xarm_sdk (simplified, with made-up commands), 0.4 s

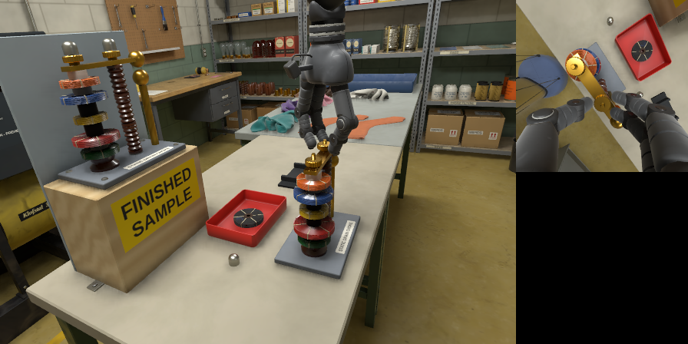R 492 -562 1100, 0 -1 -100, 51 -86 1, 30, tips 0 -27 177, 15 25 178, -15 25 178. Base. Camera 560 31 1306, 11 -91 -41, -99 -8 -8
arm.set_servo_cartesian([492.3, -562.2, 1100.2, 179.5, 0.2, 30.7])
arm.set_gripper_position(167)
arm.move_thumb(0.0, -27.1, 176.9)
arm.move_index(15.2, 25.4, 178.0)
arm.move_middle(-15.2, 25.2, 177.9)
base.move(0.0, 0.0, 0.0)

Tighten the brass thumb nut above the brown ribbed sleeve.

arm.set_servo_cartesian([493.4, -560.8, 1100.9, 179.6, 0.3, 30.7])
arm.set_gripper_position(155)
arm.move_thumb(0.0, -24.2, 176.9)
arm.move_index(15.2, 22.9, 177.9)
arm.move_middle(-15.2, 22.7, 177.8)
